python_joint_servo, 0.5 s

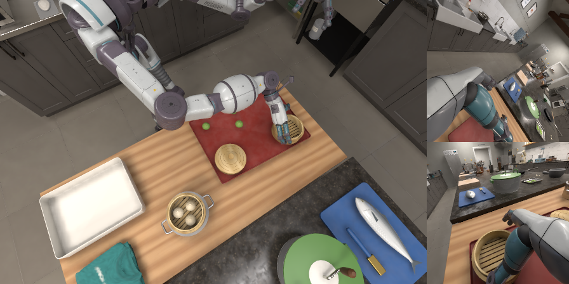R joints 104 13 -95 80 32 -83 149, 913 84 75, 52 32 -79, 49 -87 -4, 119, tips 21 -39 135, 30 155 136, 6 154 137. L joints 65 43 3 110 69 -82 87, 752 321 430, 31 -90 -32, -87 -40 29, 119, tips 21 14 152, 30 -130 154, 6 -130 154. Torso joints 471. Base. Camera 897 -517 996, -23 31 -92, 81 59 0
right.servo_j([1.819, 0.226, -1.652, 1.392, 0.562, -1.457, 2.602])
right.gripper.move(0.119)
right.move_thumb(0.021, -0.039, 0.135)
right.move_index(0.030, 0.155, 0.136)
right.move_middle(0.006, 0.154, 0.137)
left.servo_j([1.143, 0.758, 0.046, 1.916, 1.212, -1.430, 1.517])
left.gripper.move(0.119)
left.move_thumb(0.021, 0.014, 0.152)
left.move_index(0.030, -0.130, 0.154)
left.move_middle(0.006, -0.130, 0.154)
torso.move(0.471)
base.move(0.000, 0.000, 0.000)

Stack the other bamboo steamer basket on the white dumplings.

right.servo_j([1.798, 0.199, -1.675, 1.338, 0.545, -1.421, 2.613])
right.move_thumb(0.021, -0.035, 0.138)
right.move_index(0.030, 0.150, 0.139)
right.move_middle(0.006, 0.153, 0.138)
left.servo_j([1.144, 0.758, 0.046, 1.916, 1.213, -1.430, 1.517])
left.move_thumb(0.021, 0.013, 0.152)
